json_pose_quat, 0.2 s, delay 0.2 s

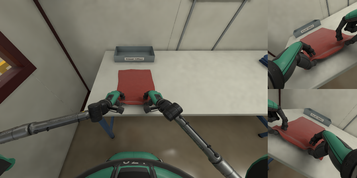R 438 -78 833, 26 30 -92, 95 9 30, 19, tips 15 30 124, 24 64 125, 6 64 125, -10 41 66, -21 39 60. L 437 74 832, 26 -31 -91, -95 11 -30, 19, tips 15 -29 124, 24 -64 125, 6 -64 125, -10 -40 66, -22 -39 60. Base. Head 0 46. Camera 114 0 1340, 64 0 -77, 0 -100 0
{"right": {"position": [0.438, -0.078, 0.833], "rotation": [0.002, -0.644, -0.737, -0.203], "gripper": 0.019, "thumb": [0.015, 0.030, 0.124], "index": [0.024, 0.064, 0.125], "middle": [0.006, 0.064, 0.125], "ring": [-0.010, 0.041, 0.066], "little": [-0.021, 0.039, 0.060]}, "left": {"position": [0.437, 0.074, 0.832], "rotation": [0.004, 0.636, -0.744, 0.207], "gripper": 0.019, "thumb": [0.015, -0.029, 0.124], "index": [0.024, -0.064, 0.125], "middle": [0.006, -0.064, 0.125], "ring": [-0.010, -0.040, 0.066], "little": [-0.022, -0.039, 0.060]}, "base": [0.000, 0.000, 0.000], "head": [-0.001, 0.799]}

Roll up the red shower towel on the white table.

{"right": {"position": [0.439, -0.078, 0.837], "rotation": [0.014, -0.648, -0.738, -0.186], "little": [-0.021, 0.039, 0.059]}, "left": {"position": [0.438, 0.073, 0.836], "rotation": [0.016, 0.640, -0.744, 0.191], "little": [-0.021, -0.039, 0.060]}}
